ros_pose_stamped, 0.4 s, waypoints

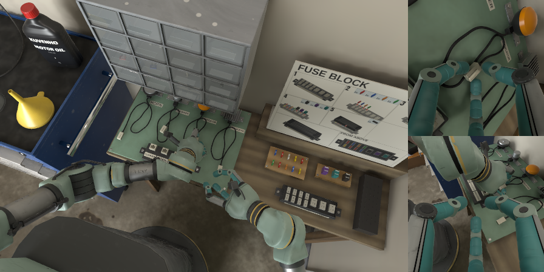R 409 -152 957, 33 80 -50, 71 -56 -43, 30, tips 0 -23 147, 20 12 146, -20 11 146. L 567 -32 811, 66 8 -74, 74 8 67, 23, tips 0 19 147, 17 -10 147, -17 -10 147. Base. Camera 232 -192 1721, 37 14 -92, 34 -94 -1
right_pose: {position: {x: 0.4089, y: -0.1523, z: 0.9573}, orientation: {x: -0.819, y: -0.279, z: -0.330, w: 0.378}}
right_gripper: {position: 0.0298}
right_thumb: {thumb_x: 0.0000, thumb_y: -0.0230, thumb_z: 0.1469}
right_index: {index_x: 0.0198, index_y: 0.0116, index_z: 0.1465}
right_middle: {middle_x: -0.0197, middle_y: 0.0114, middle_z: 0.1465}
left_pose: {position: {x: 0.5670, y: -0.0323, z: 0.8107}, orientation: {x: 0.624, y: 0.695, z: 0.268, w: 0.237}}
left_gripper: {position: 0.0227}
left_thumb: {thumb_x: 0.0000, thumb_y: 0.0192, thumb_z: 0.1469}
left_index: {index_x: 0.0168, index_y: -0.0098, index_z: 0.1466}
left_middle: {middle_x: -0.0168, middle_y: -0.0095, middle_z: 0.1467}
base: {forward: 0.0000, left: 0.0000, turn_left: 0.000}

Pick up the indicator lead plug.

right_pose: {position: {x: 0.4086, y: -0.1523, z: 0.9573}, orientation: {x: -0.819, y: -0.279, z: -0.330, w: 0.378}}
right_gripper: {position: 0.0302}
right_index: {index_x: 0.0201, index_y: 0.0117, index_z: 0.1466}
right_middle: {middle_x: -0.0200, middle_y: 0.0115, middle_z: 0.1466}
left_pose: {position: {x: 0.5680, y: -0.0319, z: 0.8039}, orientation: {x: 0.624, y: 0.695, z: 0.268, w: 0.238}}
left_gripper: {position: 0.0000}
left_thumb: {thumb_x: 0.0000, thumb_y: 0.0116, thumb_z: 0.1449}
left_index: {index_x: 0.0089, index_y: -0.0054, index_z: 0.1438}
left_middle: {middle_x: -0.0082, middle_y: -0.0044, middle_z: 0.1437}
base: {forward: 0.0000, left: 0.0002, turn_left: 0.000}
